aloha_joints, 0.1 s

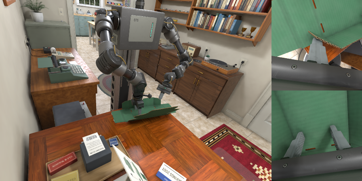R joints 68 17 -120 98 -47 -25 83, 387 -104 16, 2 13 -99, 99 -14 0, 60. L joints 25 40 -69 114 -37 -42 78, 361 112 48, 25 -47 -85, -64 -73 21, 0. Torso joints 851. Base. Camera 1027 -567 668, -72 47 -52, 48 87 13
[0.432, 0.696, -1.198, 1.982, -0.650, -0.726, 1.362, 0.00, 1.182, 0.292, -2.099, 1.708, -0.824, -0.440, 1.453, 0.55, 0.851, 0.000, 0.000, 0.000]

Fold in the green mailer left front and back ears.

[0.536, 0.599, -1.197, 1.908, -0.843, -0.689, 1.532, 0.00, 1.169, 0.294, -2.104, 1.692, -0.805, -0.439, 1.432, 0.55, 0.850, 0.000, 0.000, 0.000]
